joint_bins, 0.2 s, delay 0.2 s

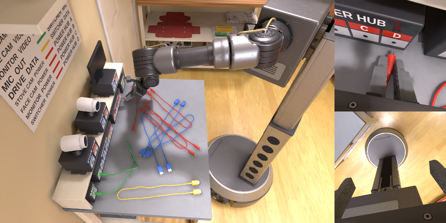R joints 141 23 -80 131 -74 54 -150, 293 -120 512, 0 0 -100, 0 -100 0, 110. L joints 80 36 -125 87 -44 -49 -7, 619 397 35, 57 37 -73, 55 -84 0, 11. Torso joints 889. Base. Camera -53 916 924, 39 -50 -78, -80 -60 -1

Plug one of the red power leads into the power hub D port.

128 128 128 128 128 128 128 255 129 128 128 124 130 132 125 0 128 128 128 128
